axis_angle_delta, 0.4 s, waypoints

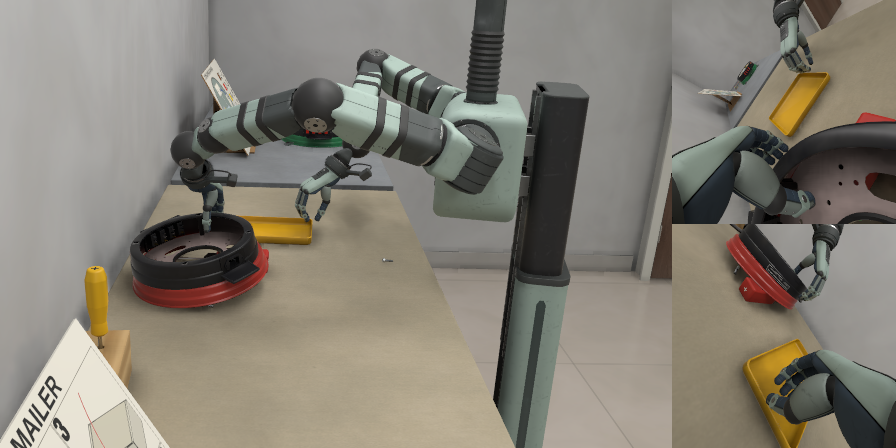R 408 -79 52, 3 2 -100, 90 44 4, 11, tips 14 31 103, 18 56 104, 3 52 105, -10 52 102. L 584 138 95, 0 0 -100, -2 100 0, 56, tips 13 -5 104, 17 -74 105, 3 -74 106, -11 -74 102. Base. Camera 117 1539 611, 14 -93 -33, -99 -16 5

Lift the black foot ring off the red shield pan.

right position: 0.7 -9.2 11.6; rotation: 0.21 -0.34 0.92 7.6; gripper: 4.6; thumb: -0.1 -1.9 0.1; index: -0.1 1.4 0.1; middle: 0.0 1.4 0.1; ring: 0.0 1.6 0.1
left position: -0.1 0.0 0.1; rotation: 0.20 0.25 0.95 0.1; gripper: 5.7; thumb: 0.0 0.0 0.0; index: 0.0 0.0 0.0; middle: 0.0 0.0 0.0
base: 0.0 0.0 0.0
